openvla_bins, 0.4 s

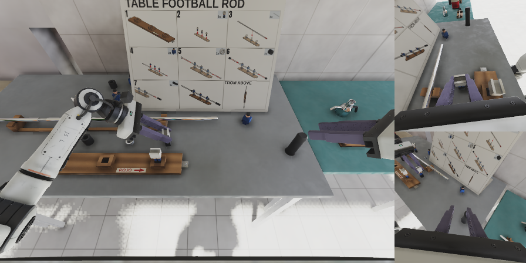R 332 -2 466, -41 -2 91, 82 -45 35, 38. L -109 13 618, 70 36 62, 14 78 -61, 31. Base. Head 0 52. Camera 1353, 0 -62 -79

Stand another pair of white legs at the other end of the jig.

128 128 128 128 128 128 76 123 122 119 128 125 124 0 128 128 128 128 128
